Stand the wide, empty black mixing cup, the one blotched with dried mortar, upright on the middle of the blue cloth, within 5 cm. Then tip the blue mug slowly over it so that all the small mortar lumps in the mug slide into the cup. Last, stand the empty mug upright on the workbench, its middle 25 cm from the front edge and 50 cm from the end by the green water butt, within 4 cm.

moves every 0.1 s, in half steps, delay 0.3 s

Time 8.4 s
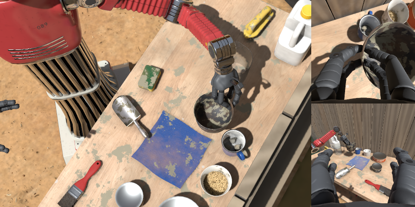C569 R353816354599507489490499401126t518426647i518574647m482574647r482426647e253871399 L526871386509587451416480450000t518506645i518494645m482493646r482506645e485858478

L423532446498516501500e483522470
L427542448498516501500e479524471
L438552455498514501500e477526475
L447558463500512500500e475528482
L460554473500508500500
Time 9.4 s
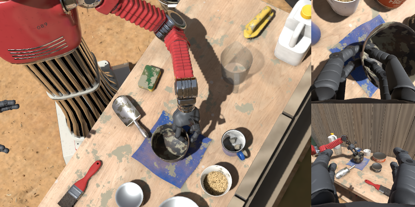C569 R353816354599507489490499401126t518426647i518574647m482574647r482426647e253871399 L490892361496587451406479472000t518506645i518494645m482493646r482506645e477868466

Li500499500m500499500r500501500
Lt500500499
Lt500500499i500500499m500500499r500500499
Lt500502499i500498499m500498499r500502499
L501498502t500506500i500493500m500494500r500507500
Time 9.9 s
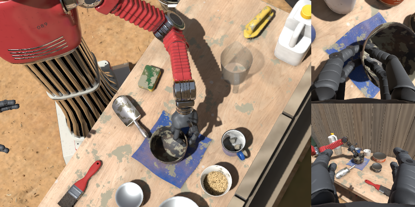C569 R353816354599507489490499401126t518426647i518574647m482574647r482426647e253871399 L489894361496587450406480473000t518508646i518492647m482491647r482508647e476869466

Lt500508500i500492500m500492500r500508500
Lt500505501i500494501m500495501r500506501
hold
L501486504t500503501i500496501m500496501r500504501
L505472509499500498500t500507500i500493500m500493500r500507500
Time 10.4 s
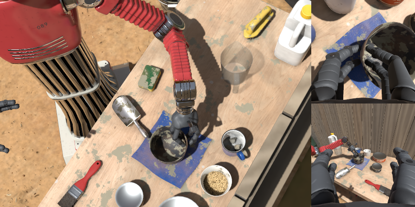C569 R353816354599507489490499401126t518426647i518574647m482574647r482426647e253871399 L489894361496587450406480473011t518514646i518487646m482486646r482513646e476869466

L514452514495500497500t500510500i500490500m500490500r500510500e510490510
L528440522492500493500t500511500i500488500m500489500r500512500e514486514
L548434528491500489500t500511500i500488500m500488500r500512500e520478525
L565440530489500486500t500511500i500488500m500488500r500512500e519476533
L581460530486500483500t500511500i500488500m500488500r500512500e513484538
